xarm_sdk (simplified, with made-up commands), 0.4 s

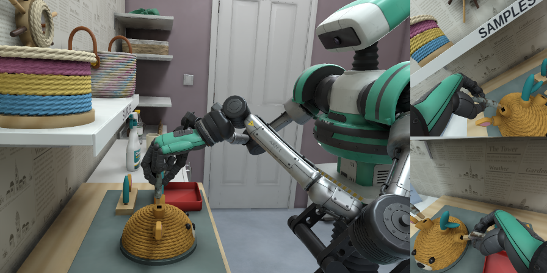R 576 -54 129, -1 59 -81, 100 0 0, 7, tips 15 33 124, 24 54 125, 7 55 125, -10 40 59, -21 39 53. L 572 149 213, 29 -12 -95, -96 -3 -29, 8, tips 15 -33 124, 24 -55 125, 7 -58 125, -10 -40 59, -21 -40 53. Base. Camera 560 782 443, -13 -97 -21, -99 12 5
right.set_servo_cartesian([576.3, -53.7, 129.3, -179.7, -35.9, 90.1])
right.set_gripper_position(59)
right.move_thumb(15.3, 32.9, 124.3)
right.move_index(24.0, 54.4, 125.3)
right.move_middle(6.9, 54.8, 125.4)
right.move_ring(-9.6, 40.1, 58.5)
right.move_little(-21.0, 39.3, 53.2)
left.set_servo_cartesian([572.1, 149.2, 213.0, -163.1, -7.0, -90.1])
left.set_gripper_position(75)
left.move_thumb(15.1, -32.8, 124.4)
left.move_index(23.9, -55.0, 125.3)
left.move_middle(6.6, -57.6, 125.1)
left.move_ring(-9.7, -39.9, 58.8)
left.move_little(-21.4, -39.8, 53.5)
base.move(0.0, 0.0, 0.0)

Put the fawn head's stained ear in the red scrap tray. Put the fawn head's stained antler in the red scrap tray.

right.set_servo_cartesian([549.2, -121.6, 117.9, -180.0, -38.9, 80.7])
right.set_gripper_position(0)
right.move_thumb(16.1, 43.7, 121.4)
right.move_index(22.2, 49.7, 123.2)
right.move_middle(5.8, 48.8, 122.4)
right.move_ring(-10.4, 41.0, 56.9)
right.move_little(-21.2, 40.6, 51.5)
left.set_servo_cartesian([523.5, 101.2, 225.2, -163.9, -13.6, -90.0])
left.set_gripper_position(0)
left.move_thumb(15.9, -41.2, 122.3)
left.move_index(23.1, -51.2, 124.0)
left.move_middle(6.2, -53.8, 123.4)
left.move_ring(-9.7, -41.7, 56.8)
left.move_little(-21.3, -40.6, 52.0)
